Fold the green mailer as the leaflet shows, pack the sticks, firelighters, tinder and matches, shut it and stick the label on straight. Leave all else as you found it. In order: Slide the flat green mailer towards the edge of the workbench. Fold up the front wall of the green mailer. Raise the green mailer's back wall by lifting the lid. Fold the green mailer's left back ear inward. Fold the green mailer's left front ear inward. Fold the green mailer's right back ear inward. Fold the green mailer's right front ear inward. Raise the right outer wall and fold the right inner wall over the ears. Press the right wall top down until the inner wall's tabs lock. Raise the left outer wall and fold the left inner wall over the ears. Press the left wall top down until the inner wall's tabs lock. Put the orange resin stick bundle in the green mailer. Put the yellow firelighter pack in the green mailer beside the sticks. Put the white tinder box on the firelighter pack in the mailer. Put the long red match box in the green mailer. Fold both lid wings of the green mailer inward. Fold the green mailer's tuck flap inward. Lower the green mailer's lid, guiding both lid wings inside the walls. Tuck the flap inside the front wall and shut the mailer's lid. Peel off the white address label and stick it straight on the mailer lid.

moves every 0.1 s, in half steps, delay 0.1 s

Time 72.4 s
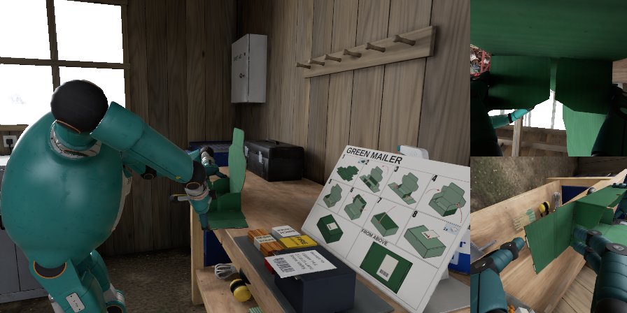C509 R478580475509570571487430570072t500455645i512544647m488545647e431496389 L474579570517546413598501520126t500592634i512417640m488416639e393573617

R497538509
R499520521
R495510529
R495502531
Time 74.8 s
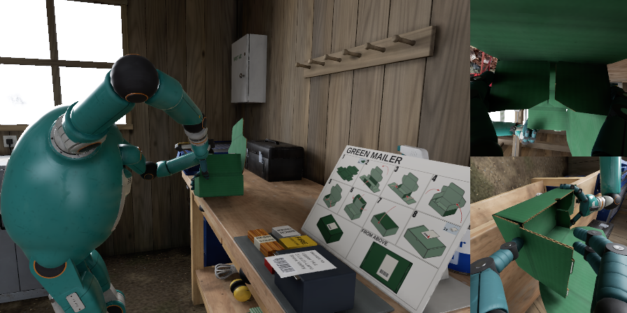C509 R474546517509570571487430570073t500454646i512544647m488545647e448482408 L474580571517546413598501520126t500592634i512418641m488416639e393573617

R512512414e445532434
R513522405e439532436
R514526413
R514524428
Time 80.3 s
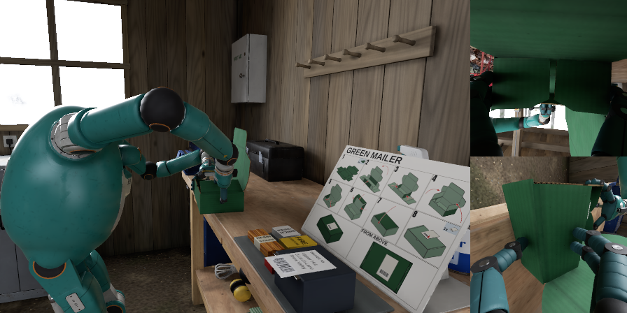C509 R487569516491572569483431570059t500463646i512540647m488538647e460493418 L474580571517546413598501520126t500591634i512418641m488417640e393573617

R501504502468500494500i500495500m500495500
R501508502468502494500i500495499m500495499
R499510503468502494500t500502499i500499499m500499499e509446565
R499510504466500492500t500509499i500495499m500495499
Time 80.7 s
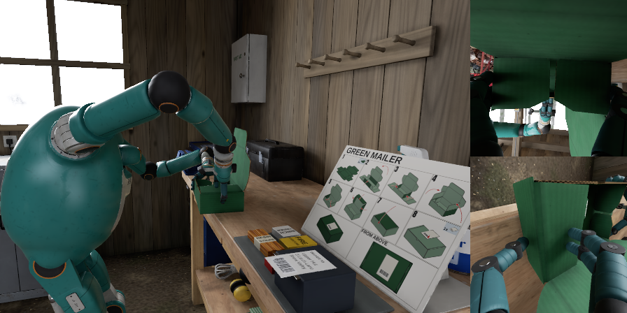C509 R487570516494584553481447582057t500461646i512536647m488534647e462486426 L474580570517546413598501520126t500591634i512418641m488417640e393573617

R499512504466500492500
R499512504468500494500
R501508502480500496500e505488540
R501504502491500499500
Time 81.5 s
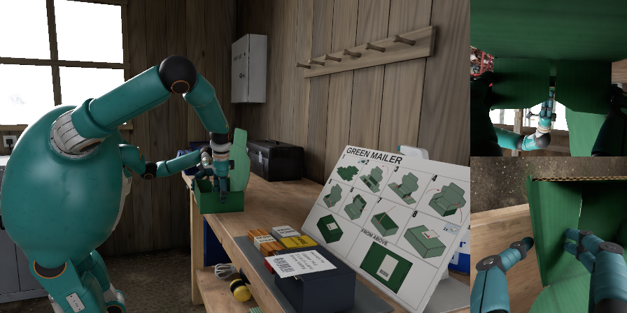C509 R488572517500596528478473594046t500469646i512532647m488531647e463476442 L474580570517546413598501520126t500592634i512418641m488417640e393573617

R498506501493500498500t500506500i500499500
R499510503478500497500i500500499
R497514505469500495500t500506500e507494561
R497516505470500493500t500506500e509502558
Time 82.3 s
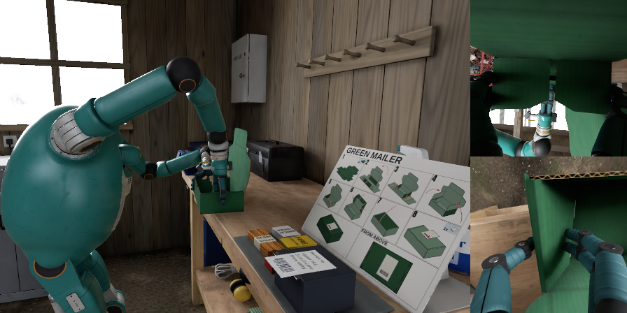C509 R488577516507600505477497597034t500477645i512529646m488528646e465475456 L474580571517546413598501520126t500592634i512418641m488417640e393573617

R498518494498500494500i500496499e504510501
R498518494498500494500t500504500i500496500m500497500
R498518494500500494500t500504499i500495499m500495499
R498516494501500496500t500504499i500495499m500494499e504508499
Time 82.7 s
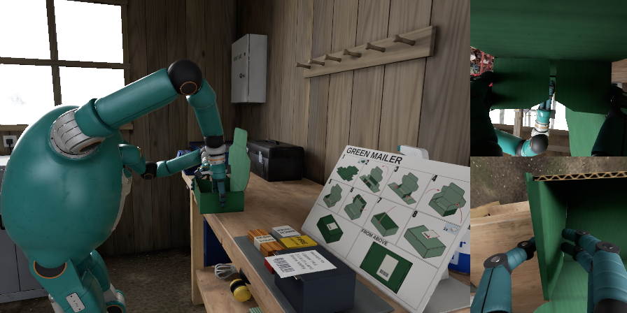C509 R488580515512599504477499597027t500481644i512526646m488525646e465476456 L474579570517546413598501520126t500592634i512418641m488417640e393573617

R499510496499500492500t500506498i500495499e504510494
R499506496502500487500t500506498i500495499m500495499e502504493
R499504498503500484500t500506498i500495499m500495499
R499502498504500486500t500506498i500495499m500494499e499498496
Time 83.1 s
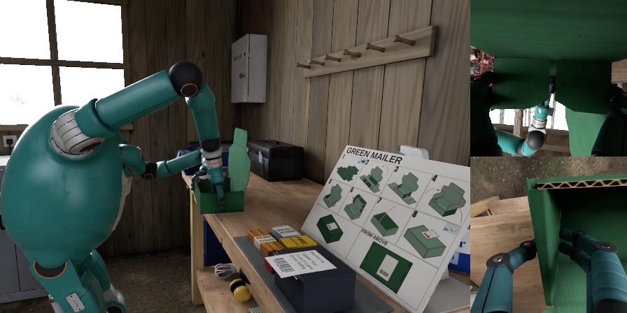C509 R488582514520598505478500597018t500486643i512522645m488521645e466476456 L474580570517546413598501520126t500592634i512418641m488417640e393573617

R498500501503500489500t500506499i500495500m500494499
Rt500507498i500495499m500494499
Rt500508497i500494499m500493498
Rt500509497i500493499m500492498
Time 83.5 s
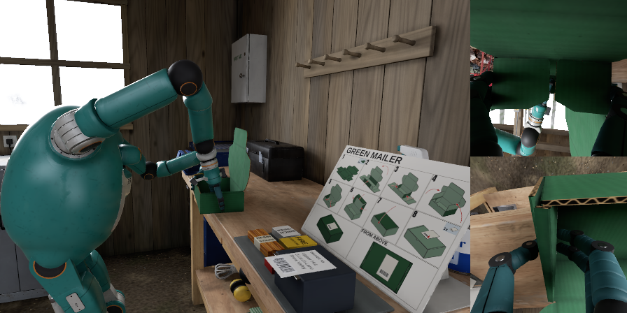C509 R488582514527596506478500597012t500489643i512518645m488517645e466476455 L474579571517546413598501520126t500592634i512418641m488417640e393573617

R501500502t500510497
Rt500511496i500493498m500492498
Rt500513495i500492498m500491497
Rt500514494i500491497m500490497
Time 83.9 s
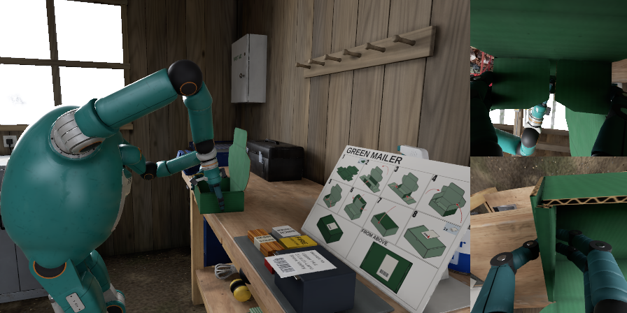C509 R488582514527596506478500597010t500489643i512517645m488516645e466476455 L474579571517546413598501520126t500592634i512418641m488417640e393573617

Rt500514494i500491497m500489496
Rt500514493i500491497m500489496
Rt500515493 Lt500496502i500503501m500502501
Ri500490497m500488496 Lt500499500i500500501m500500501
Rt500516492i500490496 Lt500502499i500498499m500498499
Rt500517491i500489496m500486495 Lt500503498i500497498m500498498
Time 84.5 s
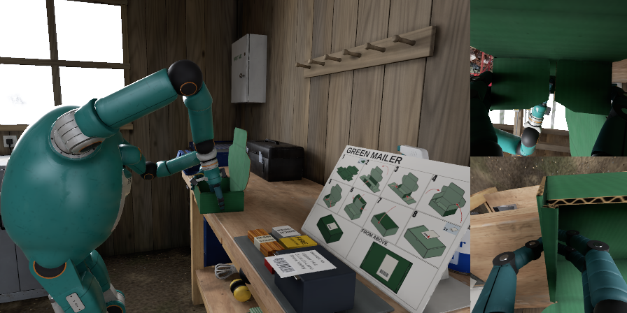C509 R488582514527596506478500597004t500492643i512513645m488513645e466476455 L474580571517546413598501520126t500593633i512416640m488415639e393573617

Rt500518490i500488495 Lt500504497i500496497m500497498
Rt500519490i500487495m500484494 Lt500507493i500487492m500488493
Lt500507494i500485491m500485492
Rt500520489i500485494m500483492 Li500487492m500488493
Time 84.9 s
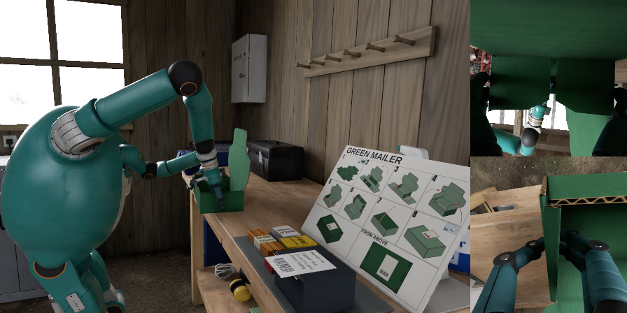C509 R488582514527596506478500597004t500493643i512514645m488513646e466476455 L474579570517546413598501520126t500600627i512405634m488405633e393573617

R500500500 Li500493495m500494496
Rt500521488i500483493m500481492 Lm500498498
Rt500522487m500481491
Li500499499m500499499
Rt500523486i500482492m500479490 L497494509
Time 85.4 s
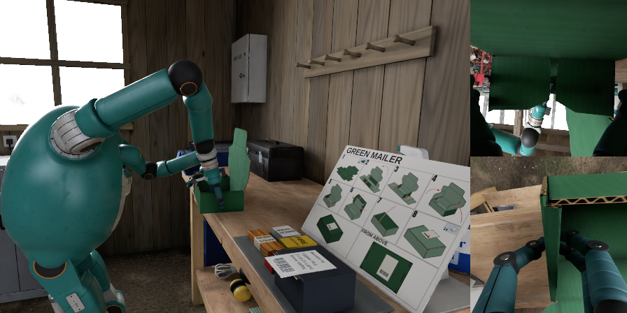C509 R488582514526596506478500597003t500493643i512514645m488513645e466476455 L474580570517546413598501520126t500602626i512399629m488399629e393573617

L494484527
Rt500524485i500481491m500478490 L492468540
L492452547
L494456538
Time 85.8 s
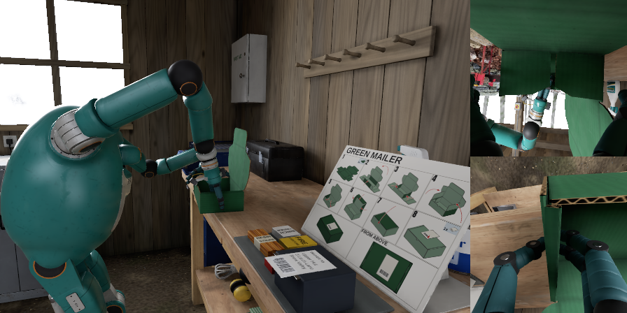C509 R488582514526596506478500597003t500493643i512513645m488513645e466476455 L473573578517546413598501520126t500602626i512399629m488398629e393569621

L497480516
hold
hold
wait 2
L500498500
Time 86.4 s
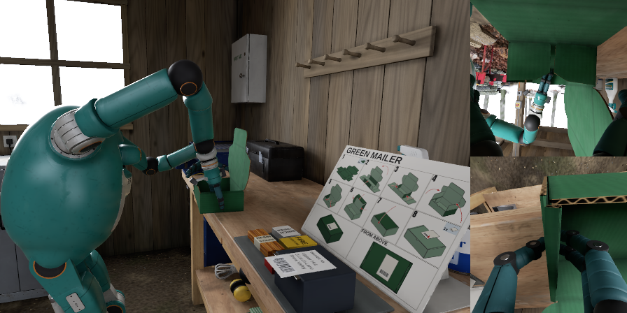C509 R488582514526596506478500597003t500493643i512513645m488513645e466476455 L472570580517546413598501520126t500602626i512399629m488398629e393568622

hold
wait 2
Lt500499501i500500501m500501501
Lt500493507i500507506m500507506
Lt500483514i500517513m500517513
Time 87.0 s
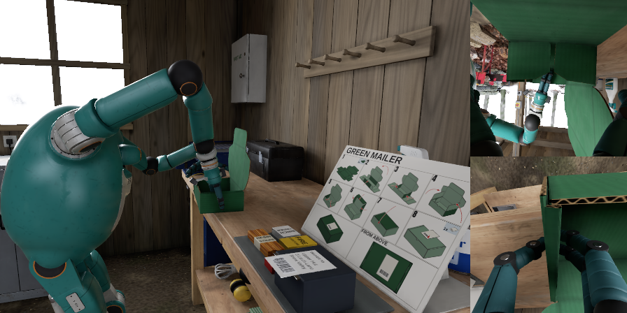C509 R488582514526596506478500597003t500493643i512513645m488513645e466476455 L472570580517546413598501520126t500600627i512399630m488400630e393568623

Rt500525485i500480491m500477489 Lt500477517i500525515m500524515
Lt500479513i500522512m500522512
Li500514507m500514507
Lt500494503
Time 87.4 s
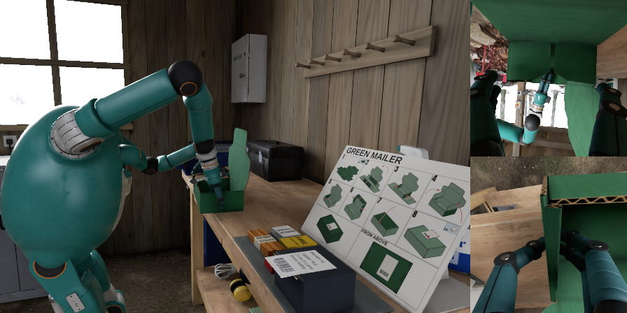C509 R488582514526596506478500597003t500493643i512513645m488513645e466476455 L472570580517546413598501520126t500579643i512422645m488422645e393568623

hold
hold
L499470490489494506500t500492500i500509500m500509500
L499442479479488513500t500488500i500512500m500512500
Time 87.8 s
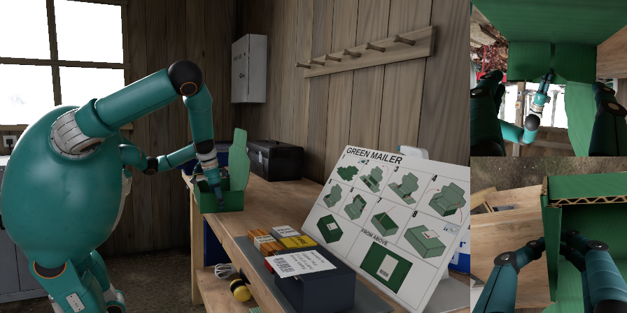C509 R488582514526596506478500597003t500493643i512513645m488513645e466476455 L472567580518544412598504522126t500573646i512428647m488428647e393568622

L499436473477486518500t500488500i500511500m500511500
L502438468475484521500t500491500i500510500m500511500
L506444462474484523500t500493500i500511500m500511500
L512452458475484525500t500494500i500511500m500511500
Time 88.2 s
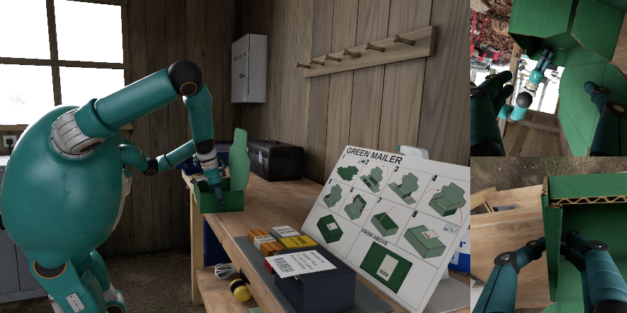C509 R488582514526596506478500597003t500493643i512514645m488513645e466476455 L473555574522532408593521530102t500561646i512441647m488441647e394569621

L519468449477482533500t500494500i500511500m500511500
L524486439479482539500t500494500i500509500m500504500
L529496436482484540500t500493500i500504500m500504500
L531502435482486540500t500492500i500503500m500504500
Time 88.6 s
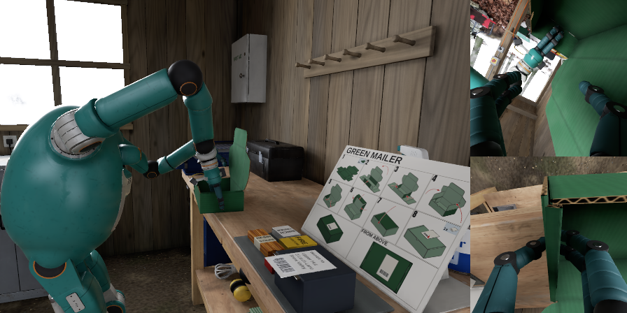C509 R488582514526596506478500597003t500493643i512514645m488513645e466476455 L478549560528522407577553535083t500552646i512454647m488452647e398572615

L531504435484486541500t500499500i500503500m500503500
L531506435484486541500t500489500i500513499m500512499e520502477
L532506437484486541500t500498500i500501500m500502500
L532508437484486541500i500500499m500502500
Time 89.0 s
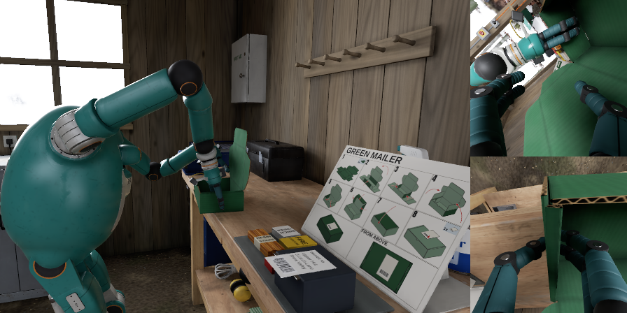C509 R488582514526596506478500597003t500493643i512514645m488513645e466476455 L486550546531519407553578534067t500544646i512461647m488460646e402572609

L531504435484486541500t500501499i500495500m500496500
L532506437484484541500i500497500
L532506437484484541500
L531506435484486541500
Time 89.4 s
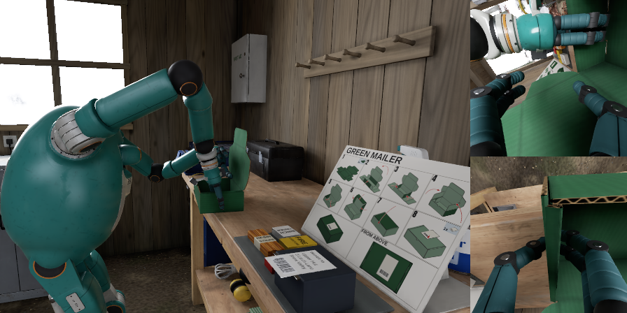C509 R488582514526596506478500597003t500493643i512514645m488513645e466476455 L493551531535518408522594527072t500545645i512456647m488456646e408572601

L531506435486486540500
L529506440487486538500
L518504465490492522500
L507500489496498508500
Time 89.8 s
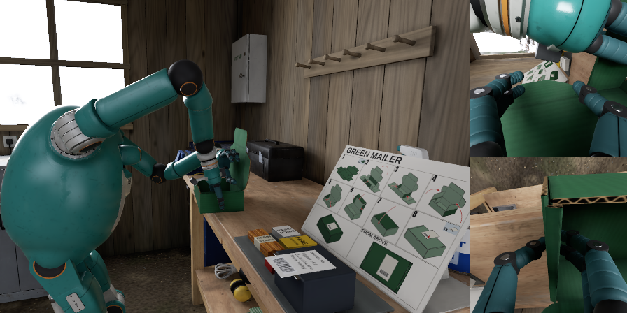C509 R488582514526596506478500597003t500493643i512514645m488513645e466476455 L499552519538518409495598518072t500545645i512456647m488456646e412571593

hold
hold
hold
hold
Rt500520489i500484494m500481491 L502514487
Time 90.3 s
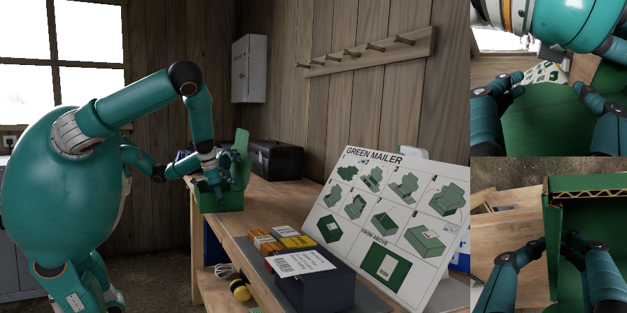C509 R488582514526596506478500597003t500493643i512514645m488513645e466476455 L499552519538518409495598518072t500545645i512456647m488456646e412571593

Rt500515492i500488495m500484493 L503524476
Rt500512494i500491496m500487494 L502526480
Rt500510495i500492497m500489495 L502522493
Rt500508497i500493498m500490496 L501520497
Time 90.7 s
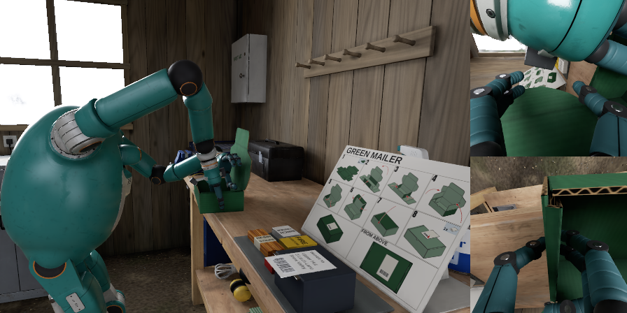C509 R488582514526596506478500597004t500493644i512514645m488513645e466476455 L499556516538518409495598518072t500545645i512456647m488456646e412573591

Rt500507497i500494498m500491496 L500518500
Rt500507497i500495498 L500522500t500504501
Rt500507497i500496499m500492497 L501524497t500508501
Rt500506497 L501520497t500512501
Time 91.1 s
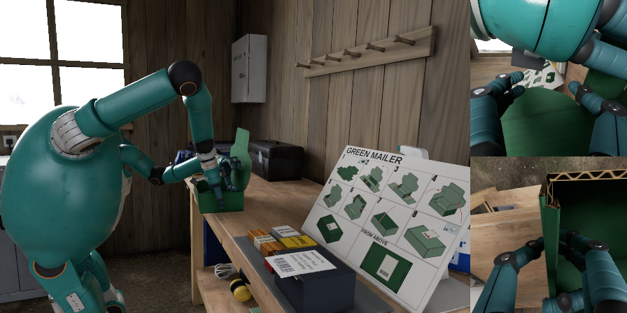C509 R488582514527596506478500597005t500492644i512514645m488513645e466476455 L499559516538518409495598518064t500537645i512456647m488456646e411573590

Rm500493498 Lt500516501
Ri500496499 Lt500519501
Lt500521500
Ri500497499 Lt500523500
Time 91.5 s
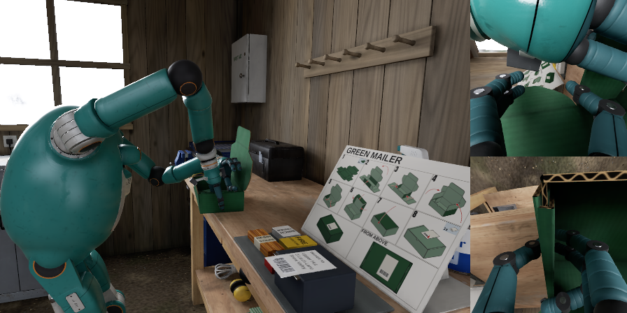C509 R488582514527596506478500597005t500491644i512514646m488513646e466476455 L499559516538518409495598517061t500534645i512456647m488456646e411574590

Rt500506498m500494497 Lt500525499
Lt500526499
L502520499t500527498
L502528499t500528498
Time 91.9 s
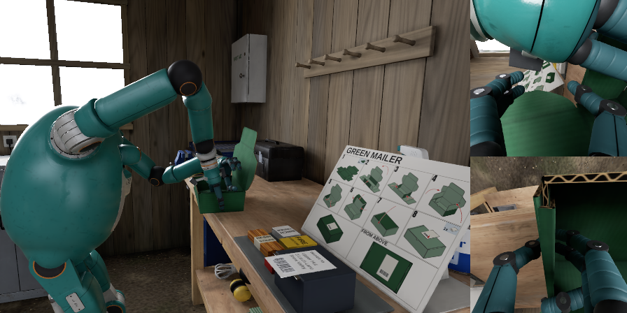C509 R488582514527596506478500597006t500491644i512514646m488513645e466476455 L499559516538518409495598517064t500538645i512456647m488456646e411574590

L502534499t500529498
Lt500531497
Lt500533497
Lt500535496
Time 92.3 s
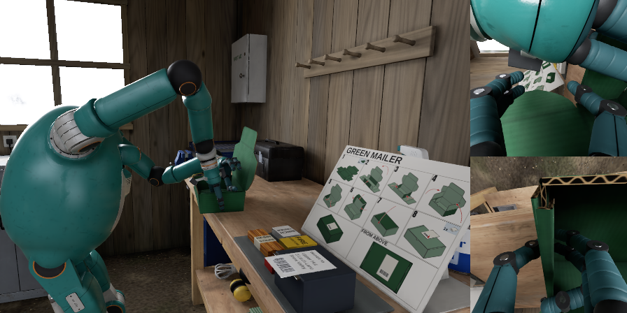C509 R488582514527596506478500597006t500491644i512514646m488513645e466476455 L499559515538517409496598517063t500537645i512456647m488456646e411574590

Lt500537496
Lt500538495
Lt500540494
Lt500540494
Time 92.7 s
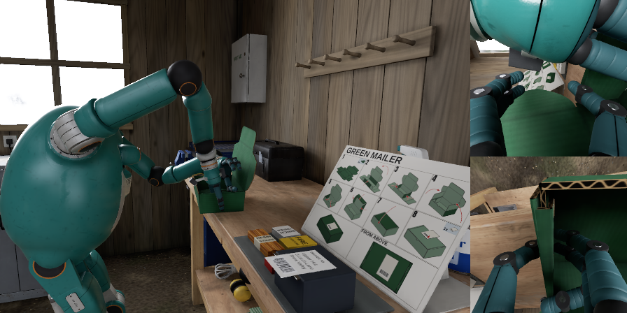C509 R487582514527596506478500597006t500491644i512514646m488513645e466476455 L499559515538517409496598517065t500538645i512456647m488456646e411574590

Lt500540493
Rt500514494i500491497m500489496 L503526501t500540493
R504498499t500523487i500483493m500481492 L502512499501500502500t500540493
Rt500527483i500479490m500477489 L500500500
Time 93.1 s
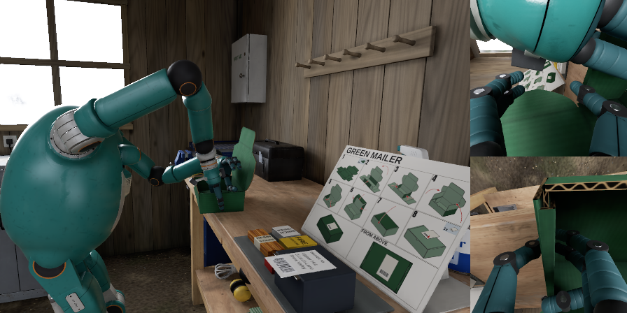C509 R487582514527596506478500597005t500492644i512514646m488513645e466476455 L499558516538517409496598517069t500542645i512456647m488456646e411573590

Rt500527483i500478490m500476488 L501496502t500534493
R504496499500498500500 L496498514t500528494
R504496499500494500500 L486502534505500503500t500522495
R506496498500492500500t500525484m500475488 L477504558510498505500t500516496
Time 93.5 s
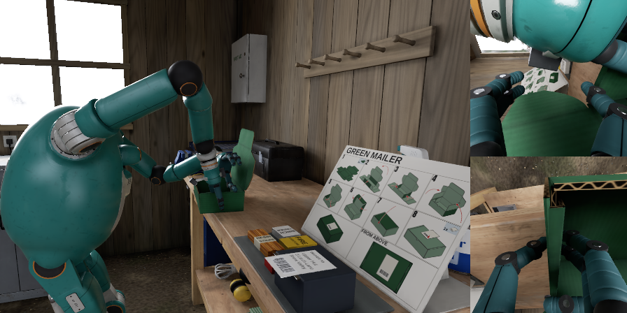C509 R488582514526596507476500597003t500494644i512514646m488513645e466476455 L499554517538517409496598517087t500560644i512456647m488456646e411573592

R506496500500488500500 L470504575512498504500t500511497
R504500501500488500500 L463496586514498504500t500482503
R502504499500490500500 L455496599516498505500t500474505
R502504499500492500500 L450496609516498505500t500477504
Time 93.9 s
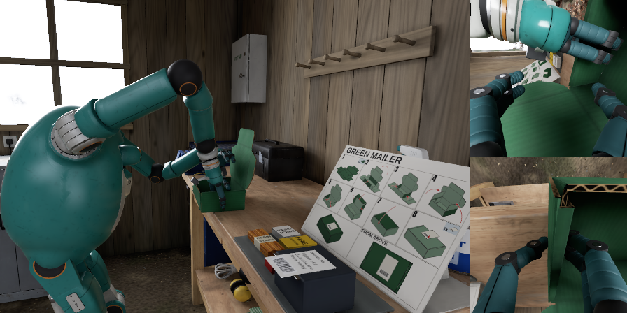C509 R489581514526596509468500595003t500493644i512514646m488513645e466477453 L491554534539528412493596527091t500564643i512456647m488456646e405572607

L451494613518496504500t500487501
L451494613518496504500
L451496613519498506500
L451498613519498506500
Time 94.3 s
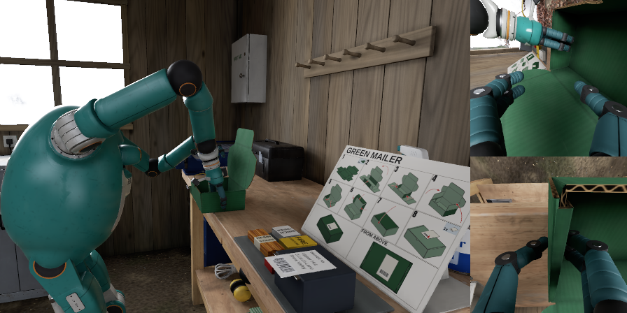C509 R489582514526596510466500594003t500493644i512514646m488513645e466477453 L480553559540541418489591540073t500546645i512456647m488456646e394567623

L451496613516498505500
L448502610516498505500
L441514602519496506500
L436532586521496506500
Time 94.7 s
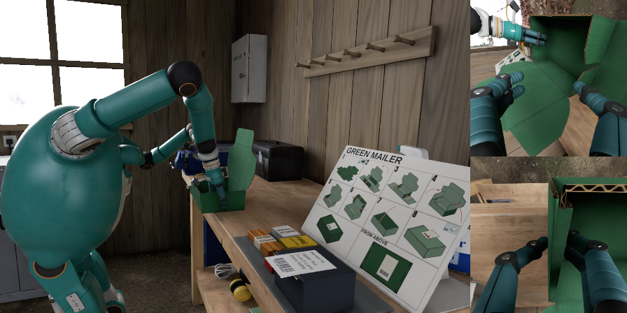C509 R489582514525596510466500594003t500493644i512514646m488513645e466477453 L468553584540553425484584551073t500546645i512456647m488456646e380561636

L431550567521498506500
L428560555519498506500e416508515
L426564552518496504500
L442554540514498504500
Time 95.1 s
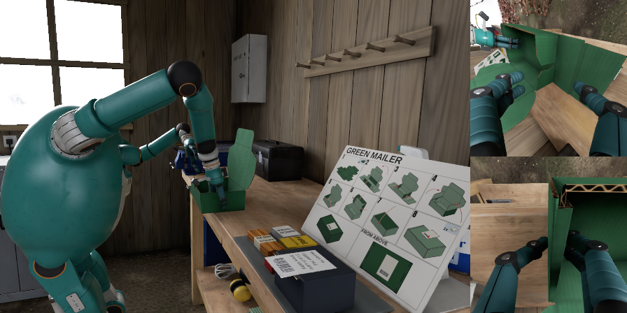C509 R489582514525596510466500594003t500493644i512514646m488513645e466477453 L452564599540565435479575563073t500546645i512456647m488456646e361562640

L471528520508500504500
hold
hold
hold
